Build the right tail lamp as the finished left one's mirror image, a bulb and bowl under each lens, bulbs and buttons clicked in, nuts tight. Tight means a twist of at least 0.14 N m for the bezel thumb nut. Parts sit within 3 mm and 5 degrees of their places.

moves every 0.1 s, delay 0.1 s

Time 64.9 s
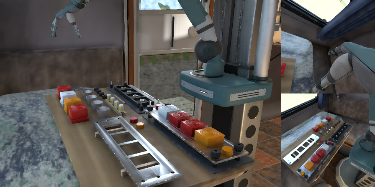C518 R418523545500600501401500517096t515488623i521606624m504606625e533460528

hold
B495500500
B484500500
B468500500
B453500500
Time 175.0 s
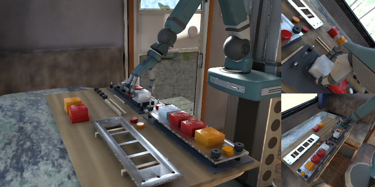C518 R502574493499600505410501457064t515507624i523586625m507586625e582456528

R484474496
R471480492
R460488489
R451495487500501501500
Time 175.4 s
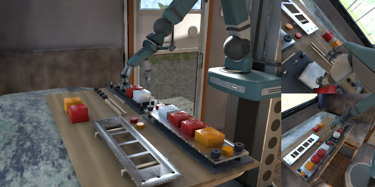C518 R496564491499600506410501457064t515507624i523586625m507586625e584455529

R448498487
R448499487500500501500
R447500486
R446500486500500501500
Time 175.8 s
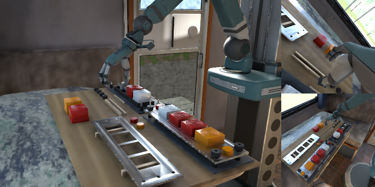C518 R475563486499600506409501458064t515507624i523586625m507586625e570461524

R447501487
R449502488500500502500
R451504488
R455508488
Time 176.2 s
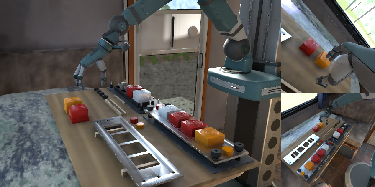C518 R454563480498600507409501458064t515507624i523586625m507586625e554472519

R462513490500500501500
R476516494
R490516498
R497510499
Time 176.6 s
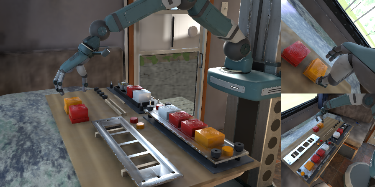C518 R438568476498600507409501458064t515507624i523586625m507586625e543486515

hold
hold
hold
R501500500
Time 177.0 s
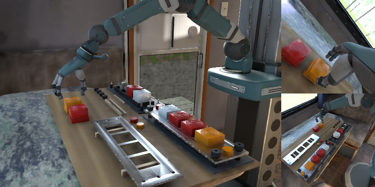C518 R438570476497600507409500458064t515507624i523586625m507586625e542487515

R501502500
R500507500
R500512500
R500514501
R501512501
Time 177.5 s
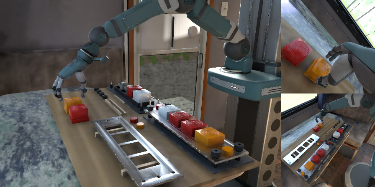C518 R438573476497600507409500458064t515507624i523586625m507586625e541488515

R500508500
R500505500
R500502500
hold
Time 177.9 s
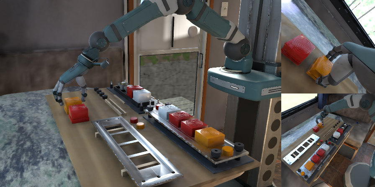C518 R438577476497600507409500458064t515507624i523586625m507586625e541489515

Rt500506500i500494500m500495500
hold
Rt500506500i500494500m500495500
Rt500505500i500495500m500495500
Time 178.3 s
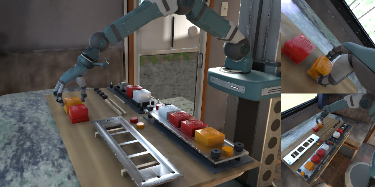C518 R438577476497600507409500458057t515511624i523582625m506583625e541489515

Rt500504500i500495500m500495500
Rt500499500i501500500m500495500
R500500500t500503500i500499500m500499500
Rt500506500
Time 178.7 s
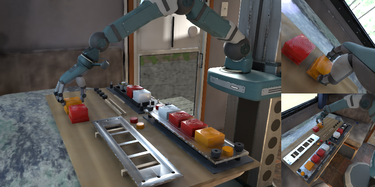C518 R438577476497600507409500458052t515512624i524579625m507578626e541489515

Rt500507500i500498500
Ri500497500m500498499
Rm500497499
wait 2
R500501499503496502500
R501501499506491503500
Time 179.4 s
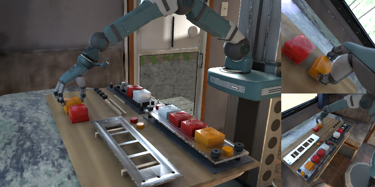C518 R438577476497600507409500458051t515513625i524579625m507579625e541489515

R501501499507489504500
R501502499507489504500
R501502499507489505500
R502502499508488505500
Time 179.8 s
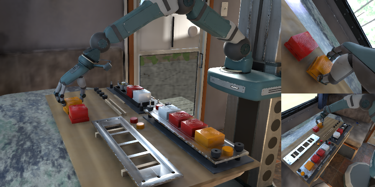C518 R438577476490598515416500446051t515513625i524579625m507579625e541489514

R502502499507488506500
R502502499507489506500
R502502499507489506500
R501501499507489506500
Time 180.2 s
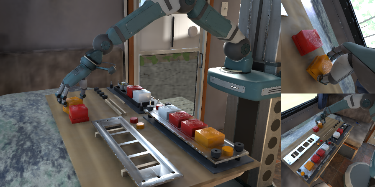C518 R438577476481596521425500434051t515513625i524579625m507579625e542487514

R501501499505493505500
R500500500
R500493500
R500484500
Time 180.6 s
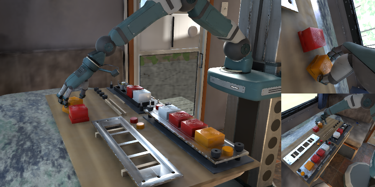C518 R438577475471592526433500425051t515513625i524579625m507579625e543486513

R500474500500500500500
R501468501
R504467506500501500500
R510471513499502500500
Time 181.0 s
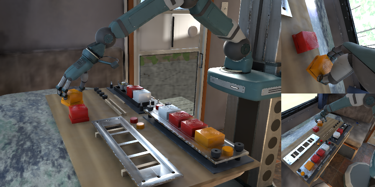C518 R438568476471592526433500425051t515513625i524579625m507579625e546483514

R518480524499504500500
R524488533499505500500
R528494540499506500500
R530497542499506501500
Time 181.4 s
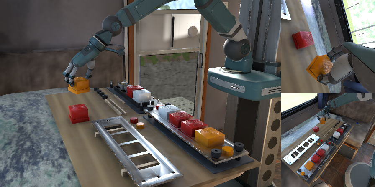C518 R445560484472592526430499429051t515513625i524579625m507579625e553473520

R530499544499507501500
R531500544499507500500
R531500544499508500500
R531500545499508500500
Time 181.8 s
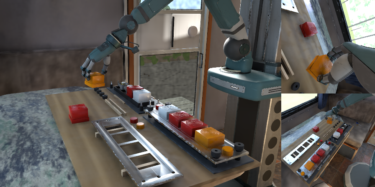C518 R456559499472592527424496435051t515513625i524579625m507579625e564464527

R531500545499508500500
R530500544499509500500t501506499
R529502543499509500500
R527503541500509500500
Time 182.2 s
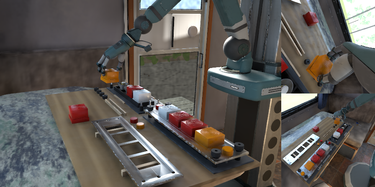C518 R470559519475593528417494445051t515513625i524579625m507579625e575457533

R525506538500508501500
R522509533500508501500
R515513523500505500500
R507514512500503499500
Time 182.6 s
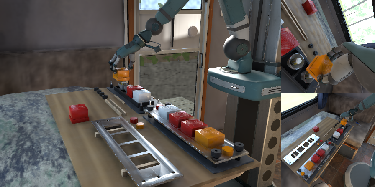C518 R481561534477593530411492455051t516514624i524579625m507579625e583455537

R502510505
R500503502
hold
hold
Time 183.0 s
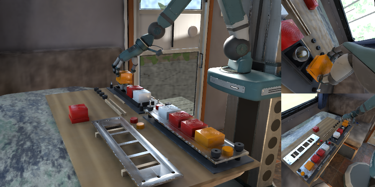C518 R483565537478593530410493458051t516514624i524579625m507579625e581455538

R499501500502499501500
R499502500503497502500
R500505500
R500508500
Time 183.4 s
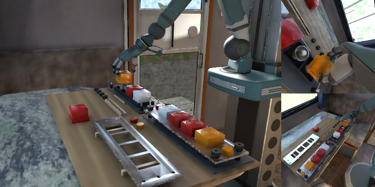C518 R482565537477592532411493456051t516514624i524579625m507579625e581455538

R500510500
R499512500
R500510500
R500507500
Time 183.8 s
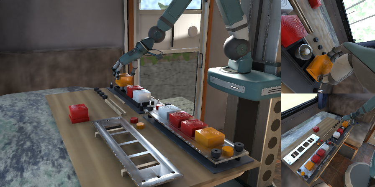C518 R482569537476592532411493455051t516514624i524579625m507579625e578456538

R502503500
R503501499
hold
R501501499
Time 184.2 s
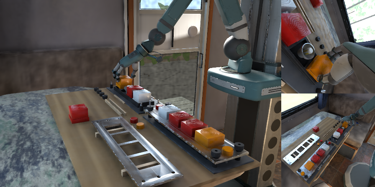C518 R483571537476592532411493455050t516514624i524579625m507579625e577457538

R500503500500500499500
R499505500500500498500
R497506501500500496500
R496506502500501495500
